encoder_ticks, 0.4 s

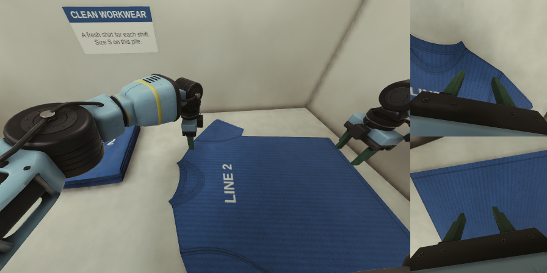R joints 77 70 -33 94 78 -107 108, 472 -507 117, -1 1 -100, -100 5 1, 61. L joints 122 -3 -104 45 -78 82 -51, 629 1 74, -1 0 -100, 99 -13 -1, 60. Torso joints 379. Base. Head -6 43. Camera 207 -8 486, 73 -7 -68, -10 -99 0
2921,2847,1673,3120,2939,826,3281,61,3431,2012,870,2555,1162,2986,1471,60,379,0,0,2048,1982,2538

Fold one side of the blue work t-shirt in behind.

2971,2776,1647,2930,2849,851,3189,61,3417,2003,866,2545,1156,2976,1471,60,379,0,0,2048,1984,2538
